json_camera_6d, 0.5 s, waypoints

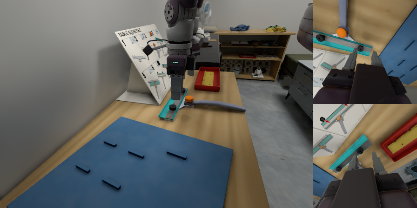R 122 -122 669, 4 88 48, 79 -32 52, 43. L 66 -38 520, 3 87 49, -26 48 -84, 44. Base. Camera 314, -4 -87 -48
{"right": {"position": [0.122, -0.122, 0.669], "rotation": [-0.610, -0.355, 0.708, 0.791, -0.321, 0.521], "gripper": 0.043}, "left": {"position": [0.066, -0.038, 0.520], "rotation": [0.966, 0.103, -0.237, -0.257, 0.482, -0.838], "gripper": 0.044}, "base": [0.000, 0.000, 0.000]}

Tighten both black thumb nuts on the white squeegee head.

{"right": {"position": [0.160, -0.183, 0.661], "rotation": [-0.610, -0.351, 0.711, 0.791, -0.323, 0.519], "gripper": 0.043}, "left": {"position": [0.081, -0.065, 0.456], "rotation": [0.969, 0.089, -0.229, -0.243, 0.480, -0.843], "gripper": 0.044}, "base": [0.000, -0.001, 0.001]}
